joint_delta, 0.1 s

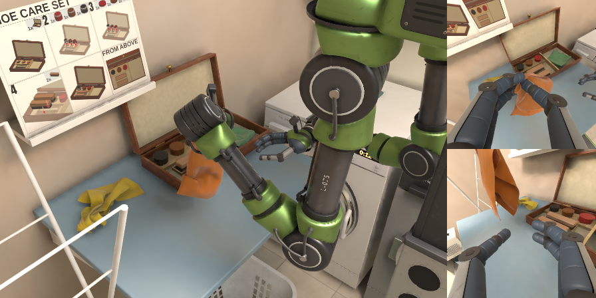R joints 12 -16 105 79 -103 5, 429 -65 1040, 62 75 -24, 77 -63 0, 35, tips 0 -27 146, 12 25 147, -12 25 146. L joints 15 -4 142 64 -112 54, 478 156 1229, 78 -35 -52, -52 -82 -23, 0, tips 0 6 146, 12 -3 146, -12 -6 148. Torso joints 769. Base. Camera -179 808 1815, 53 -61 -59, -75 -66 -1

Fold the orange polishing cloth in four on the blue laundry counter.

R509502465569486420500t500501500i500500499m500500500 L561548469639487523500t500472483i500520489m500525486 B500500500
